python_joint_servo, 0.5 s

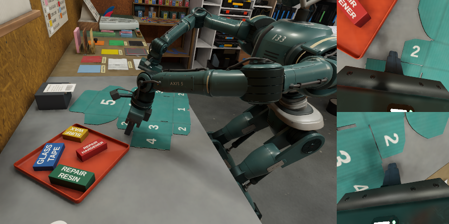R joints 100 34 -119 84 83 -55 -27, 591 -203 15, 34 -2 -94, 93 -13 34, 0. L joints 93 30 -111 70 88 -57 36, 634 194 15, 33 -4 -94, -12 -99 0, 0. Torso joints 257. Base. Camera 575 746 460, -11 -83 -54, -99 8 9
right.servo_j([1.740, 0.589, -2.084, 1.473, 1.446, -0.969, -0.478])
right.gripper.move(0.000)
left.servo_j([1.627, 0.518, -1.936, 1.221, 1.537, -0.991, 0.631])
left.gripper.move(0.000)
torso.move(0.257)
base.move(0.000, 0.000, 0.000)

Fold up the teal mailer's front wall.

right.servo_j([1.742, 0.607, -2.088, 1.515, 1.430, -0.962, -0.472])
left.servo_j([1.651, 0.587, -1.955, 1.368, 1.470, -0.987, 0.749])
torso.move(0.256)
